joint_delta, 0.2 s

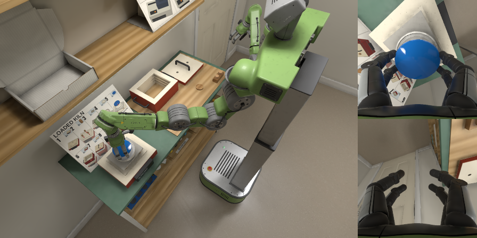R joints 52 -26 90 66 70 -144 -60, 389 -500 209, 36 -12 -93, 31 95 0, 51, tips 18 -34 147, 18 34 147, -18 34 147, -18 -34 147. L joints 45 31 59 17 52 -137 -28, 475 592 163, 0 0 -100, -82 58 0, 85, tips 19 52 147, 18 -50 147, -18 -50 147, -18 52 147. Torso joints 759. Base. Camera -70 796 1116, 35 -45 -82, -81 -58 -3

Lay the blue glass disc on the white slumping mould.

R500500500500500500500501t500500500i500500500m500500500r500500500 L499496506499502498502485t500491500i500517499m500518499r500480500 B500500500
